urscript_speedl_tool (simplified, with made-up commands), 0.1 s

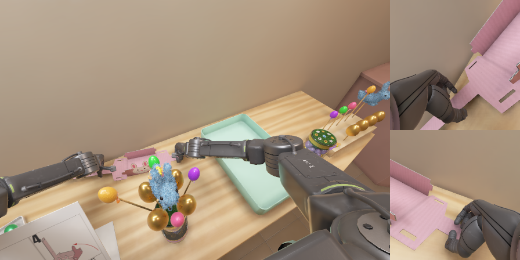R -86 672 475, -33 94 -8, -26 0 97, 6, tips 15 26 89, 15 52 91, 5 36 62, -8 34 55, -18 33 50. L -395 645 391, -19 98 -5, 26 0 -97, 23, tips 13 -15 104, 13 -63 105, 5 -37 62, -8 -34 55, -18 -33 49. Base. Head -21 46. Camera 670, 0 72 70, 100 0 0

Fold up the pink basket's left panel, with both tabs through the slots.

right: speedl(in_tool([0.000, 0.000, 0.000, 0.00, 0.00, 0.00]), a=5)
right: rq_move(255)
right: set_thumb([0.002, 0.012, -0.008])
right: set_index([0.000, -0.011, -0.006])
right: set_middle([0.000, 0.000, 0.000])
right: set_ring([0.000, 0.000, 0.000])
right: set_little([0.000, 0.000, 0.000])
left: speedl(in_tool([-0.002, 0.001, 0.011, 0.00, 0.14, -0.01]), a=5)
left: rq_move(175)
left: set_thumb([0.000, 0.000, 0.000])
left: set_index([0.000, 0.000, 0.000])
left: set_middle([0.000, 0.000, 0.000])
left: set_ring([0.000, 0.000, 0.000])
left: set_little([0.000, 0.000, 0.000])
set_base([0.000, 0.000, 0.00])
set_head([0.00, 0.00])
